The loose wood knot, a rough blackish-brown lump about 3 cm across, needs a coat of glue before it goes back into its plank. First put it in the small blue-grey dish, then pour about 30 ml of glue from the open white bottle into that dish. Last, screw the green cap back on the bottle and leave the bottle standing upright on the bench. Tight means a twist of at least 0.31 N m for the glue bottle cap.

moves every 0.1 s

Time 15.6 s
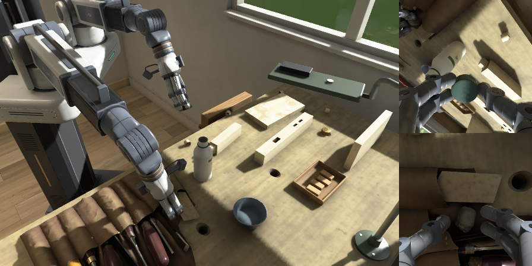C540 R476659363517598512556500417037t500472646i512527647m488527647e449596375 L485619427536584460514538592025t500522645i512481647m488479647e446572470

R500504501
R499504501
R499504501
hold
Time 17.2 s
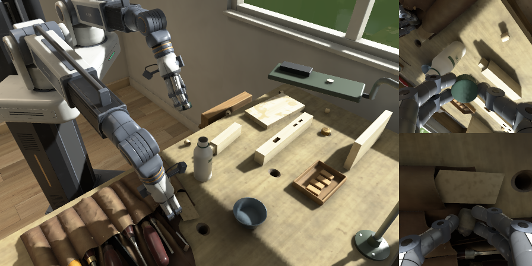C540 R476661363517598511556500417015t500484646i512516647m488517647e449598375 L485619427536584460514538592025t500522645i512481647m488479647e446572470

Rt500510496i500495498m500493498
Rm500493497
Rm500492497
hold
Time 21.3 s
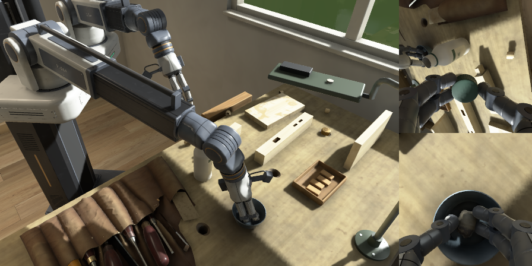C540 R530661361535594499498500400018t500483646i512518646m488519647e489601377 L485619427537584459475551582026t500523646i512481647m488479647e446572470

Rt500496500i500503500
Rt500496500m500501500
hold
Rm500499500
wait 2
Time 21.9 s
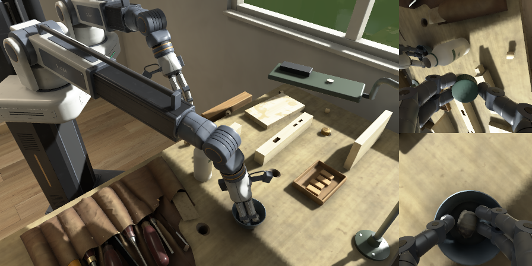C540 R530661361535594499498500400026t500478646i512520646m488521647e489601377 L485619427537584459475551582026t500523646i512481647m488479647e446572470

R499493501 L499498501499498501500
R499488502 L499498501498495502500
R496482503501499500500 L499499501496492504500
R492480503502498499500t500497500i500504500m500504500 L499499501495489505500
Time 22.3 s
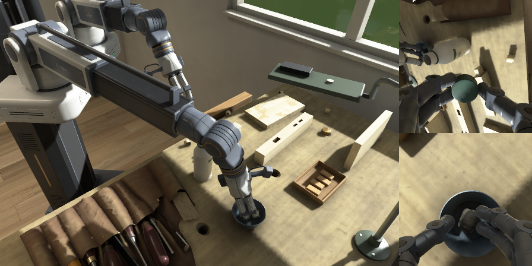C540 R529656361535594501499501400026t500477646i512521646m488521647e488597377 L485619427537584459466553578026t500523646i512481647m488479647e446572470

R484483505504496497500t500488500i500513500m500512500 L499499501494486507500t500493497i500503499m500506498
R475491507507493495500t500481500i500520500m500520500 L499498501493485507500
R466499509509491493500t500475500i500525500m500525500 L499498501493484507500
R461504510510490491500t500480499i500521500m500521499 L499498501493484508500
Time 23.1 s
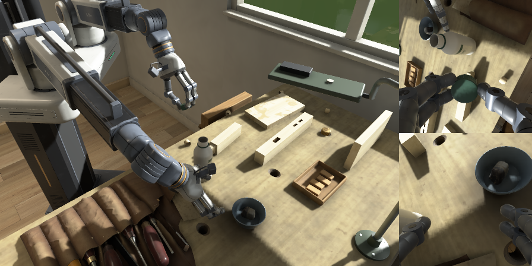C540 R503654369554577532526521406087t500447645i512552647m488551646e456602369 L485619427536584459426552542025t500522645i512481647m488479647e446572470

R468492512507492484500 L499499502493484507500
R470490512506494483500 L499499501493484507500
R473488514505495482500 L499498501493484508500
R475487516504496482500 L499498501493484508500
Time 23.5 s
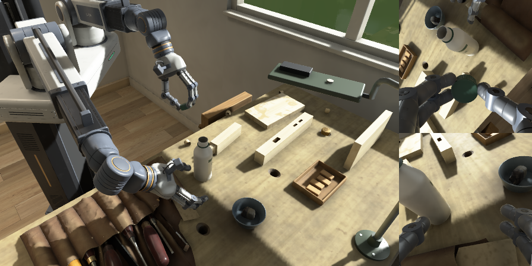C540 R491650375568559543540520410087t500447645i512552647m488551646e438608369 L485619427536584460413546517025t500522645i512481647m488479647e446572470

R478485517502498482500 L500498501494486506500
R480483519502499481500 L499499501495489505500
R482481521501500481500 L499499501497493504500
R484481521500501481500 L499499502498496502500
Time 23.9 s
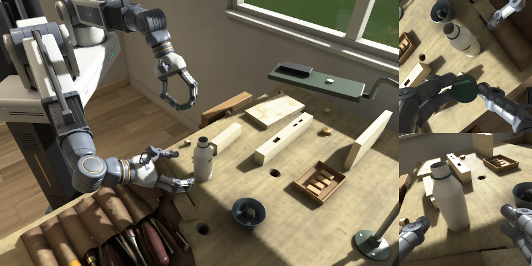C540 R484643383581537545544510411087t500447645i512552647m488551646e423612376 L485619427536584460409540502025t500522645i512481647m488479647e446572470

R487482521499501483500 L500499502499498501500
R490483519499502485500 L500499501
R493487515500502489500
R495491511500501493500
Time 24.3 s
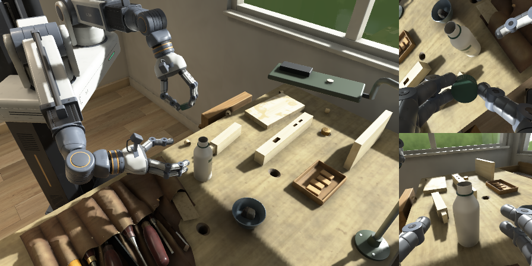C540 R480637390588521542543501410087t500447645i512552647m488551646e415615385 L485619427536584460408540501025t500522645i512481647m488479647e446572470

R498495506500500496500
hold
hold
hold
hold
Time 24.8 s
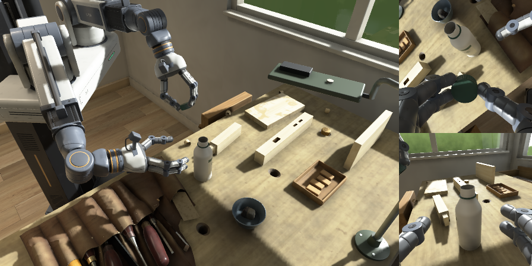C540 R480636390589519542543500410087t500447645i512552647m488551646e414616386 L485619427536584460408540501025t500522645i512481647m488479647e446572470

R503503503t500505500i500499500m500499500
R507508504t500512500i500494500m500493500
R514516506t500504500i500497500m500496500
R520521508t500506500i500495500m500494500
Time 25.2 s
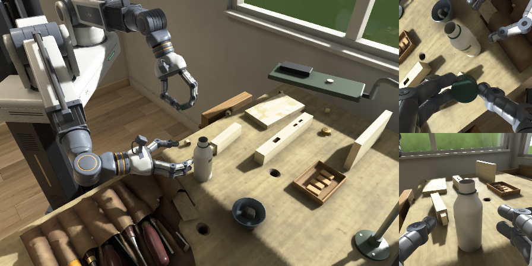C540 R484641392588519543543500410076t500454645i512548647m488547646e417619386 L485619427536584460408540501025t500522645i512481647m488479647e446572470

R524521511t500516499i500487500m500487500
R525517512t500499500i500497500m500497500
R524511512t500493500i500502500m500504500
R521506511i500506500m500507500
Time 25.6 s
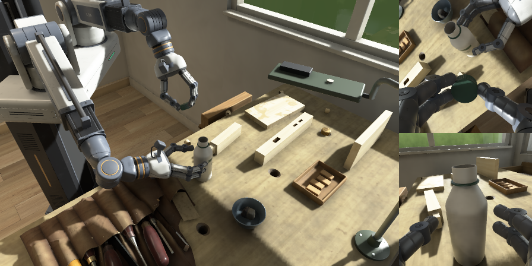C540 R495648396588519543543500410072t500455646i512544647m488544647e426625389 L485619427536584460408540501025t500522645i512481647m488479647e446572470

R515502509
R509500506
R504499503
hold
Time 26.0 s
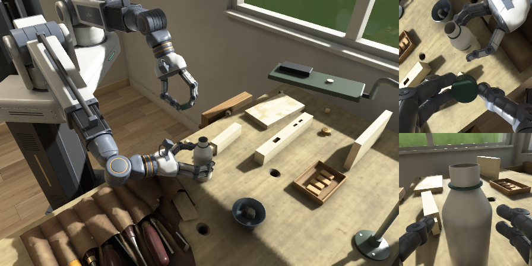C540 R498649398588519542543500410077t500452645i512547647m488546646e430626391 L485619427536584460408540501025t500522645i512481647m488479647e446572470

hold
Rt500505500i500496500m500496500
Rt500513500i500488500m500488500
Rm500488500
Rt500512500i500488500m500488500
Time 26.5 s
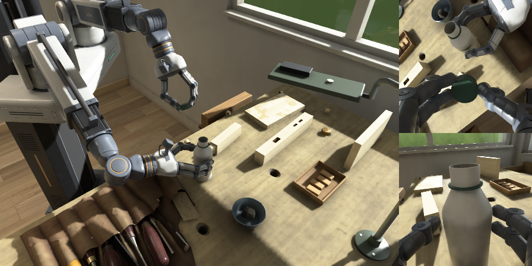C540 R498649398588519542543500410058t500462646i512538647m488538647e430626391 L485619427536584460408540501025t500522645i512481647m488479647e446572470

Rt500512500i500488500m500488500
Rt500511500i500488500m500501500
Rt500512497i500492498m500492498
Rt500524491i500482494m500481495
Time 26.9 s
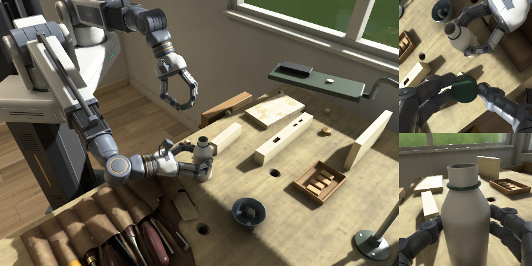C540 R498649398588519542543500410049t500468646i512533648m488535647e430626391 L485619427536584460408540501025t500522645i512481647m488479647e446572470

Rt500534486i500473491m500471492
Rt500532486m500473492
Rt500533486i500471491m500471491
hold
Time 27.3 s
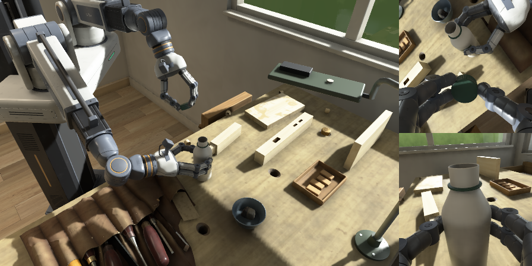C540 R498649398588519542543500410046t500470645i512533647m488533646e430626391 L485619427536584460408540501025t500522645i512481647m488479647e446572470

hold
R500494500 L499499501499498501500
R500487499499500500500 L499499501498495502500
R504479494497501499500 L499498501496491504500
R509473487495501498500 L499498501495488505500
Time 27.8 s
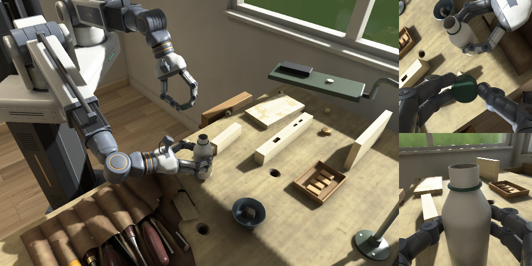C540 R499644397589520542543498410046t500470645i512533647m488533646e430622390 L485619427536584460407537493025t500522645i512481647m488479647e446572470

R516473477491502496500 L499499501493485507500
R521476468488502495500 L499499501493484508500
R526483461486503495500 L500499501493484508500
R529490456485503495500 L500498501493483508500
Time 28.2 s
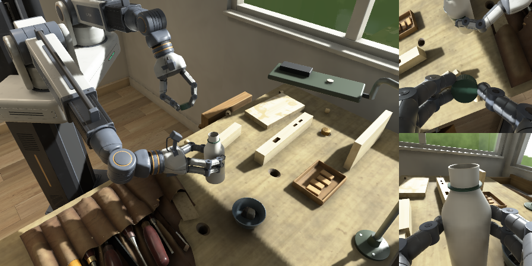C540 R508635384591521536540482410046t500470645i512533647m488533646e437615382 L485619427536584460408525470025t500522645i512481647m488479647e446572470

R530495454484503494500 L499499501493483508500
R530497454484503494500 L499499501493484507500
R531499454485504494500 L499499501492484507500
R530499455485504495500 L499498502492483508500t500494499i500504499m500507498
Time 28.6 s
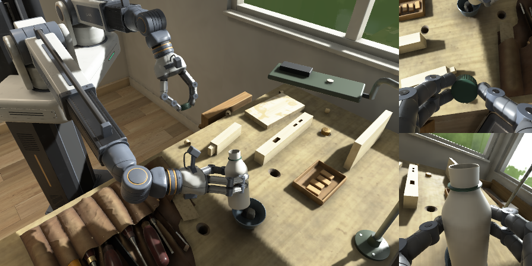C540 R521635364594520528534459415046t500470645i512533647m488533646e449616367 L485619427537584459416511446025t500522645i512481647m488479647e446572470

R527500460484503495500 L500498502493483508500
R522502467483502495500 L500498501493484508500
R515506476482500495500 L499499501493484508500
R509508484481498495500 L499499501493483508500
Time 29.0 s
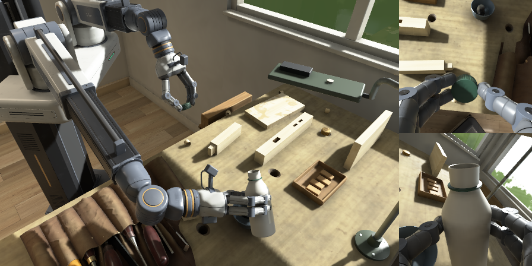C540 R531637349596519522529438427046t500470645i512533647m488533646e457619356 L485619427536584460431495427026t500523646i512481647m488479647e446572470

R505510491481497495500 L499499501493483508500
R503512495481497496500 L499498501492484507500
R501512497481497496500 L499498502492484507500
R501511498481497496500 L499498502493483508500
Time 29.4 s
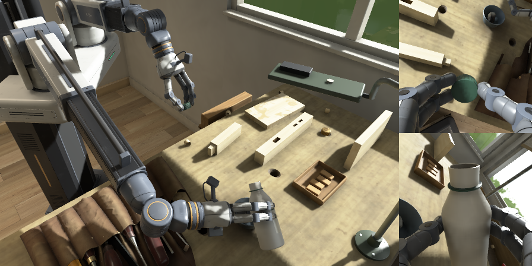C540 R533642346596519521527419449046t500470645i512533647m488533646e459624353 L485619427537584459452480415026t500523646i512481647m488479647e446572470

R501507498481497496500 L499499501493483508500
R502504499481497496500 L499499501493484508500
R501500500483497497500 L499499502493485507500
R501498500485497497500 L499498502494486506500
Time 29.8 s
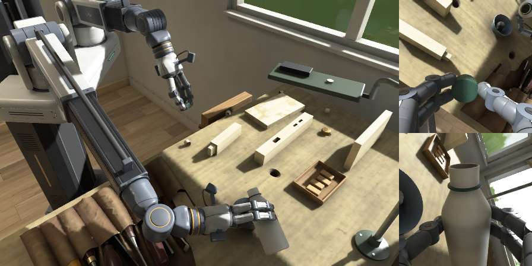C540 R534646345596519520524407473046t500470645i512533647m488533646e460626352 L485619427537584460476466409026t500523646i512481647m488479647e446572470

R500497501490498498500 L499498501495490505500
R500497501494499499500 L499498501497494503500
L499498501499497501500
hold
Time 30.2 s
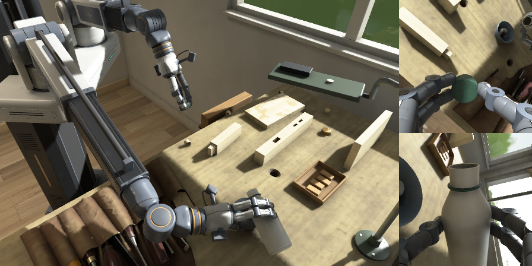C540 R534645345596519521523404483046t500470645i512533647m488533646e461626352 L485619427537584460488461409026t500523646i512481647m488479647e446572470

L499499501500500500500
hold
hold
hold
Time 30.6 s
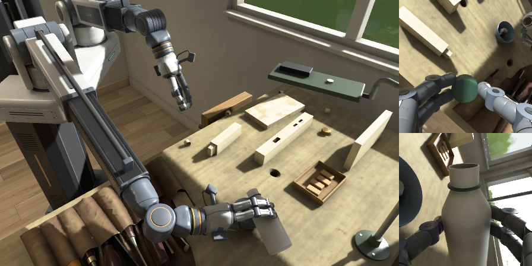C540 R534645345596519521523404483046t500470645i512533647m488533646e461626352 L485619426537584460488461409026t500523646i512481647m488479647e446572470

L499498502
hold
hold
R499498501498499499500
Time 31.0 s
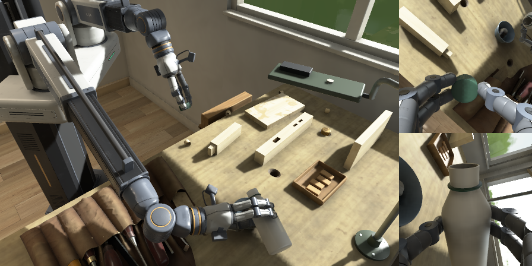C540 R534645345596519521523404483046t500470645i512533647m488533646e461626352 L485619427537584460488461409026t500523646i512481647m488479647e446572470

R498498501496499499500
R498499502493499498500
R498499502490498498500
R499498502489497497500
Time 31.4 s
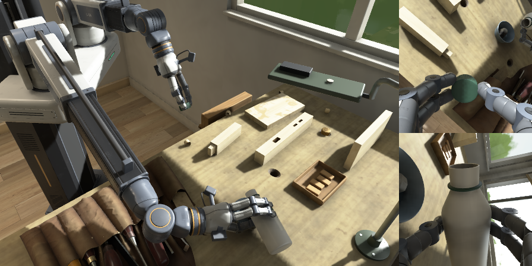C540 R534646345596519521521403492046t500470645i512533647m488533646e460626352 L485619427537584460488461409026t500523646i512481647m488479647e446572470

R499497502488497497500
R499498502490498498500
R499498502493499499500
R499498502496500499500
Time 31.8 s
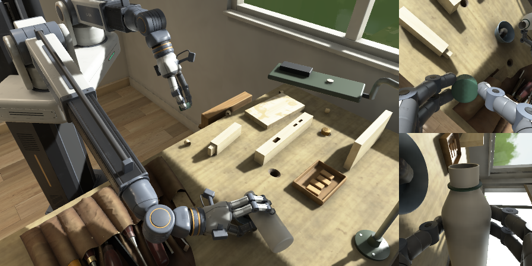C540 R534646345596519521518402506046t500470645i512533647m488533646e460626352 L485619427537584460488461409026t500523646i512481647m488479647e446572470

R499497502498500499500
hold
hold
hold
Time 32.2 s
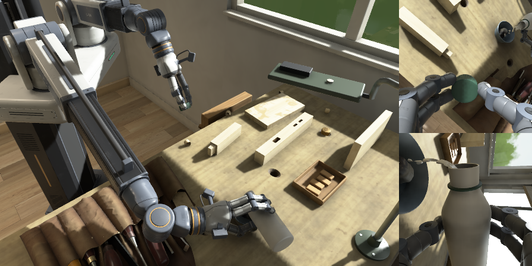C540 R534646345596519521517402508046t500470645i512533647m488533646e460627352 L485619427537584460488461409026t500523646i512481647m488479647e446572470

hold
hold
hold
hold
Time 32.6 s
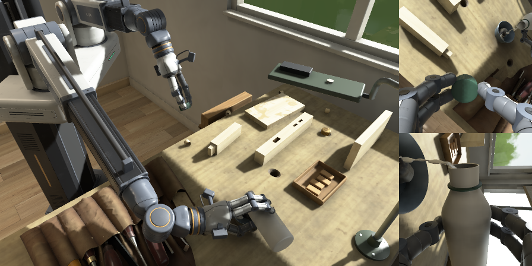C540 R534646345596519521517402508046t500470645i512533647m488533646e460627352 L485619427537584460488461409026t500523646i512481647m488479647e446572470

R500498501
hold
hold
hold
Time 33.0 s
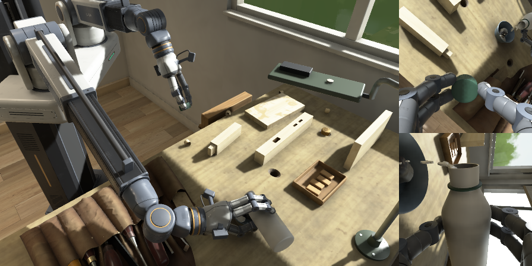C540 R534646345596519521517402508046t500470645i512533647m488533646e461627352 L485619427537584460488461409026t500523646i512481647m488479647e446572470

hold
hold
R499498501499500501500
hold
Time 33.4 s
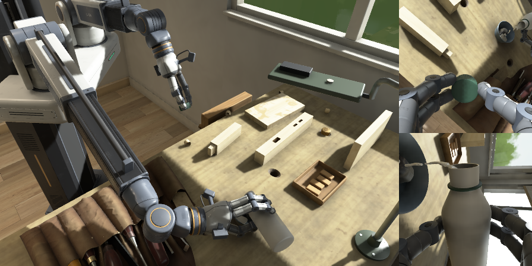C540 R534646345596519521518402508046t500470645i512533647m488533646e461626352 L485619427537584460488461409026t500523646i512481647m488479647e446572470

hold
hold
hold
hold
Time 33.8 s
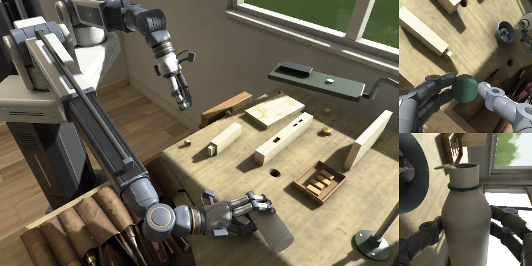C540 R534646345596520521518402508046t500470645i512533647m488533646e461626352 L485619427537584460488461409026t500523646i512481647m488479647e446572470

R499497502498499499500
hold
R500497502498500499500
R500497501498500499500
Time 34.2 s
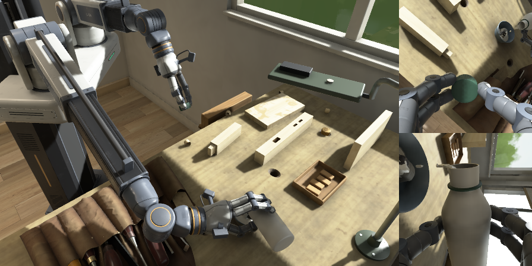C540 R534646345596519521517402510046t500470645i512533647m488533646e461626352 L485619427537584460488461409026t500523646i512481647m488479647e446572470

hold
hold
hold
hold
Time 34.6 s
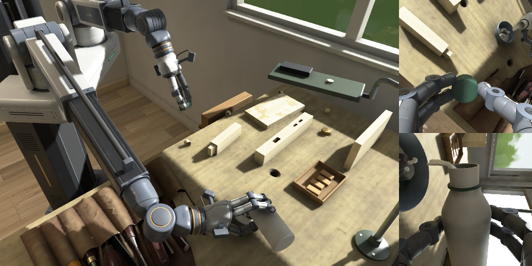C540 R534645345596519521517402512046t500470645i512533647m488533646e461626352 L485619427537584460488461409026t500523646i512481647m488479647e446572470

hold
hold
hold
hold
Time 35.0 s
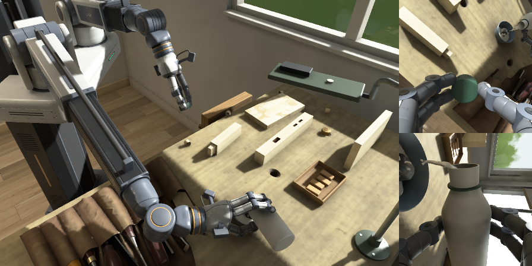C540 R534645345596519521517402512046t500470645i512533647m488533646e461626352 L485619427537584460488461409026t500523646i512481647m488479647e446572470

hold
hold
hold
hold
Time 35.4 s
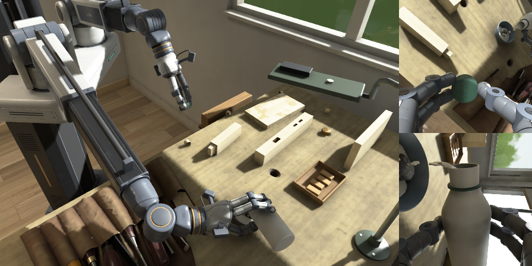C540 R534645345596519521517402512046t500470645i512533647m488533646e461626352 L485619427537584460488461409026t500523646i512481647m488479647e446572470

hold
hold
hold
hold
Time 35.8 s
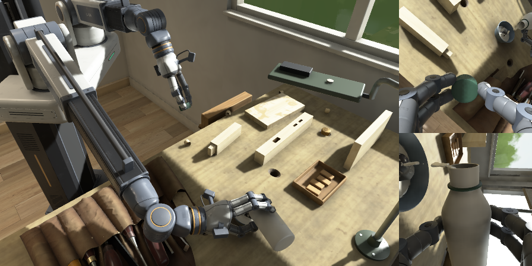C540 R534645345596519521517402512046t500470645i512533647m488533646e461626352 L485619427537584460488461409026t500523646i512481647m488479647e446572470

hold
hold
hold
R499498501502500500500
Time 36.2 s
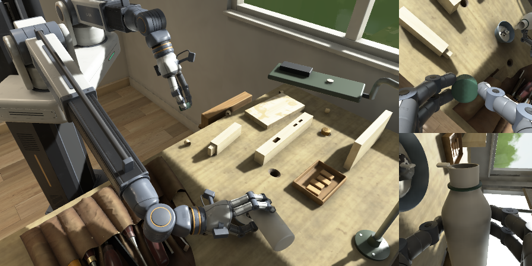C540 R534645345596519521517402512046t500470645i512533647m488533646e461626352 L485619427537584460488461409026t500523646i512481647m488479647e446572470

R498498501506501501500
R498498500511502503500
R497499500515503504500
R497499500517504504500
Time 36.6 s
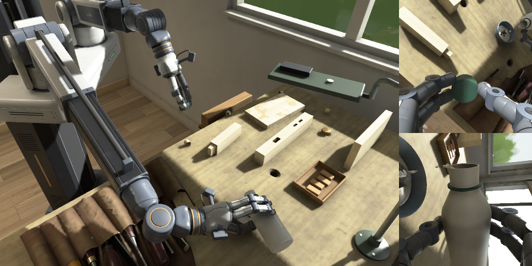C540 R534646345596519521520402497046t500470645i512533647m488533646e460626352 L485619427537584460488461409026t500523646i512481647m488479647e446572470

R497499501518504503500 Lt500493498m500506499
R498499501518503503500
R498498501518503504500
R497495502518504504500
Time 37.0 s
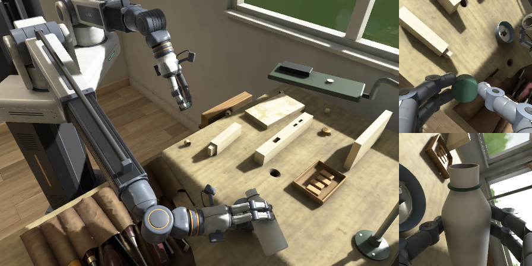C540 R533646345596519521525408470046t500470645i512533647m488533646e460627352 L485619427537584460488461409025t500522646i512481647m488479647e446572470

R497491504518504504500
R497488505518503504500
R497485505518503503500
R496483505518503503500
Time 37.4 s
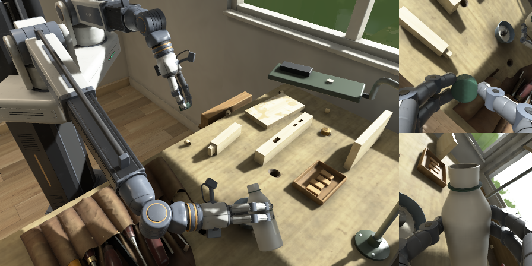C540 R532642346596519521528421445046t500470645i512533647m488533646e459624353 L485619427537584460488461409025t500522646i512481647m488479647e446572470

R496483506518504504500
R496485507517504504500
R497487508517503503500
R497489508518503503500
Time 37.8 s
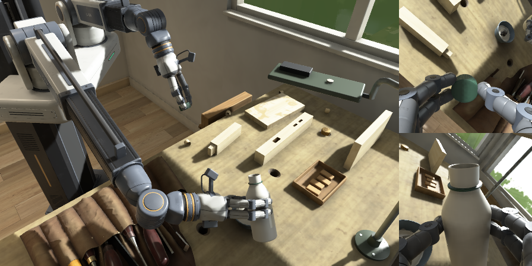C540 R531637349596519521528439426046t500470645i512533647m488533646e457619356 L485619427537584460488461409025t500522646i512481647m488479647e446572470

R496491509518503504500
R493494512516500505500
R489496516514496504500
R486497520512493504500
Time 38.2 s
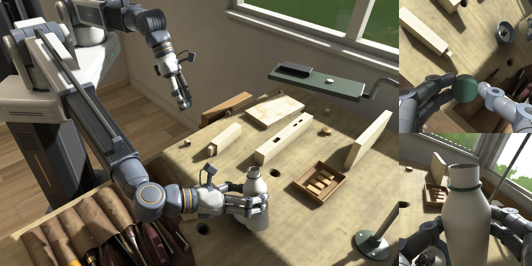C540 R528635353595520526531461414046t500470645i512533646m488533646e455617358 L485619427537584460488461409025t500522646i512481647m488479647e446572470

R483497523510490505500
R482496524509489505500
R482496524509488505500
R482497525508489504500
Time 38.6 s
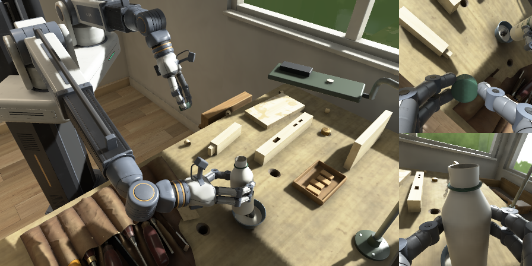C540 R521634363588522542546476415046t500470645i512533647m488533646e452615358 L485619427537584460488461409025t500522646i512481647m488479647e446572470

R481497526507491504500
R479497528505494503500 L499498501
R478497530503496502500 L499497499500499501500
R478497530503496501500 L498494495501497504500
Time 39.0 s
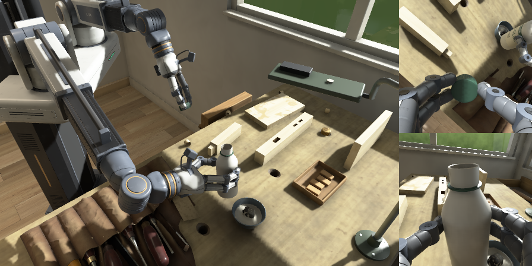C540 R513634374583522552555485418046t500470645i512533647m488533646e447614363 L485619426537584460489461408025t500522646i512481647m488479647e446572469

R478497530503496501500 L497490491503495508500
R478497530502497501500 L496487487505492511500
R477497530502497501500 L494484485506490513500
R478497530502496501500 L492482485507490514500
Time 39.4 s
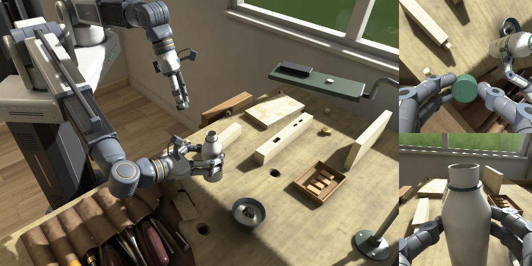C540 R503634387580521556559490420046t500470645i512533647m488533646e440614373 L484614421528591469504466406025t500522646i512481647m488479647e451564459

R478497530503496501500 L491482486508490514500
R478497531503497502500 L491481487509489513500
R478497530503497502500 L490481488510489512500
R478497530502496501500 L488480489510489512500
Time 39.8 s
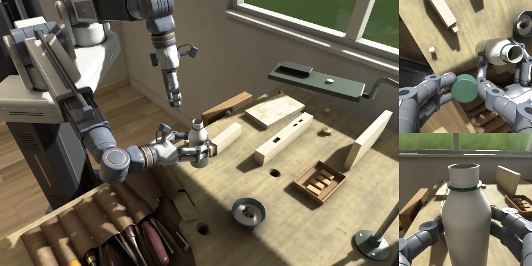C540 R494633399577521561563494422046t500470645i512533647m488533646e433613382 L479607416513598484524481405025t500522646i512481647m488479647e456554445

R478497530502496501500 L489482491510490511500
R478497530502497501500 L491488493509492509500
R479497528503497501500 L492496495507494506500
R484498522502497501500 L494503497505496504500
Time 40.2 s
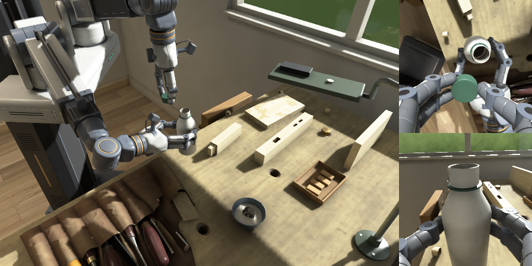C540 R485632411574519565566498425046t500470645i512533647m488533646e426613392 L475602412501600498537497407025t500522646i512481647m488479647e460549433

R489498515501498501500 L497507500
R494498508 L500505501
hold
hold
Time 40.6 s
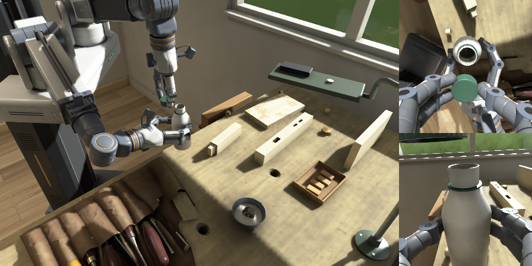C540 R482632415573519566567499426046t500470645i512533647m488533646e423612394 L475605412500600500538500408025t500522646i512481647m488479647e461551432

L499499501
hold
hold
hold
